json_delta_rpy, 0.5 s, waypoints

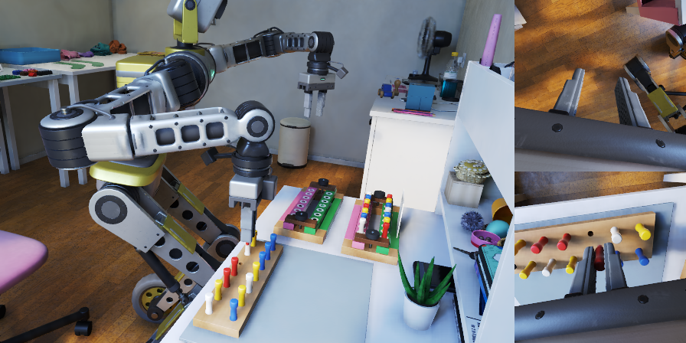R 218 -462 79, 0 0 -100, 24 97 0, 11. L 418 127 182, 0 0 -100, -83 -56 0, 39. Base. Camera 199 -1128 448, 4 94 -35, 100 -2 5

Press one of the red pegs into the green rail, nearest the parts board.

{"right": {"position": {"x": 61.6, "y": 63.8, "z": 8.5}, "rotation": {"roll": -0.1, "pitch": 0.1, "yaw": 33.2}, "grip": 0.00}, "left": {"position": {"x": -0.1, "y": 0.0, "z": -0.3}}}
